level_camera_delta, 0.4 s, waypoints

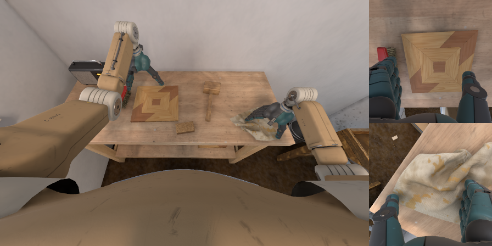R 491 666 348, 1 100 1, -65 0 76, 156, tips 0 -96 180, 43 94 183, 14 94 183, -14 94 183, -43 94 183. L -237 534 570, 0 100 0, 100 0 -1, 156, tips 0 97 180, 43 -93 183, 14 -93 183, -14 -93 183, -43 -93 183. Camera 1571, 0 88 48, 100 0 0

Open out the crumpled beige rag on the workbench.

R497503473500468501500t500501501i500499500m500499500r500499500l500499500 L500500500
